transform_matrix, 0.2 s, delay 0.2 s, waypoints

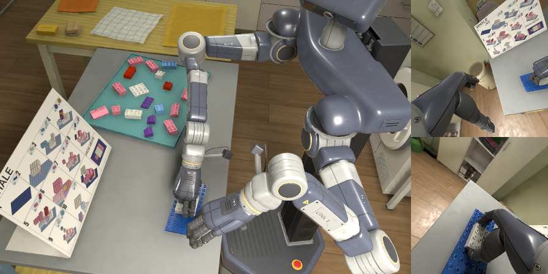R 419 179 30, 0 0 -100, 32 95 0, 58, tips 16 9 124, 23 82 125, 6 82 125, -10 43 56, -22 41 51. L 390 405 281, 0 0 -100, -100 0 0, 96, tips 15 12 123, 21 -106 124, 4 -106 125, -13 -107 122, -28 -104 102. Base. Camera 508 794 1034, -13 -66 -74, -99 13 5
right matrix: -0.948 0.317 0.005 0.419 0.317 0.948 0.001 0.179 -0.004 0.002 -1.000 0.030; gripper: 0.058; thumb: 0.016 0.009 0.124; index: 0.023 0.082 0.125; middle: 0.006 0.082 0.125; ring: -0.010 0.043 0.056; little: -0.022 0.041 0.051
left matrix: 0.000 -1.000 -0.003 0.390 -1.000 0.000 -0.003 0.405 0.003 0.003 -1.000 0.281; gripper: 0.096; thumb: 0.015 0.012 0.123; index: 0.021 -0.106 0.124; middle: 0.004 -0.106 0.125; ring: -0.013 -0.107 0.122; little: -0.028 -0.104 0.102
base: 0.000 0.000 0.000

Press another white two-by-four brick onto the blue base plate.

right matrix: -0.948 0.319 0.005 0.419 0.319 0.948 -0.001 0.180 -0.006 0.000 -1.000 0.031; gripper: 0.043; thumb: 0.018 0.037 0.119; index: 0.022 0.068 0.124; middle: 0.006 0.069 0.122; little: -0.021 0.040 0.052
left matrix: 0.001 -1.000 -0.002 0.390 -1.000 -0.001 -0.002 0.405 0.002 0.002 -1.000 0.281
base: 0.000 0.001 0.001
